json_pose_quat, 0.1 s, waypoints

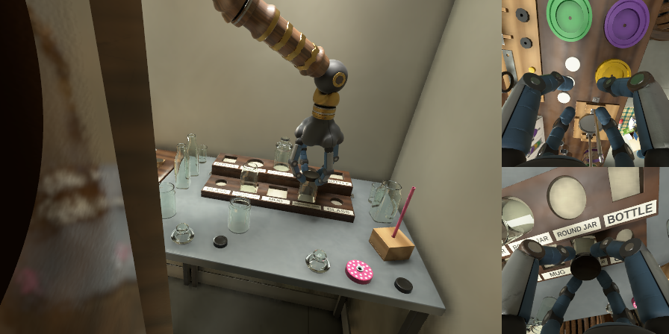R 630 -349 103, 0 0 -100, -93 -37 0, 50, tips 0 -35 177, 33 -9 177, 7 34 178, -32 11 177. L 574 355 167, 0 0 -100, -71 -71 0, 59, tips 0 39 179, 40 0 179, 0 -39 179, -39 0 179. Base. Camera -99 -190 493, 88 3 -47, 7 -99 7
{"right": {"position": [0.630, -0.349, 0.103], "rotation": [0.001, 0.829, -0.559, -0.001], "gripper": 0.050, "thumb": [0.000, -0.035, 0.177], "index": [0.033, -0.009, 0.177], "middle": [0.007, 0.034, 0.178], "ring": [-0.032, 0.011, 0.177]}, "left": {"position": [0.574, 0.355, 0.167], "rotation": [0.000, 0.924, -0.384, -0.001], "gripper": 0.059, "thumb": [0.000, 0.039, 0.179], "index": [0.040, 0.000, 0.179], "middle": [0.000, -0.039, 0.179], "ring": [-0.039, 0.000, 0.179]}, "base": [0.000, 0.000, 0.000]}

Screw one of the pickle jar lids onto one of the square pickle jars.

{"right": {"position": [0.630, -0.349, 0.102], "rotation": [-0.001, 0.826, -0.563, -0.003], "gripper": 0.049, "thumb": [0.000, -0.031, 0.179], "index": [0.035, 0.000, 0.179], "middle": [0.000, 0.036, 0.179], "ring": [-0.034, 0.000, 0.179]}, "left": {"position": [0.574, 0.354, 0.167], "rotation": [0.000, 0.925, -0.381, -0.001], "middle": [0.000, -0.040, 0.179], "ring": [-0.040, 0.000, 0.179]}}
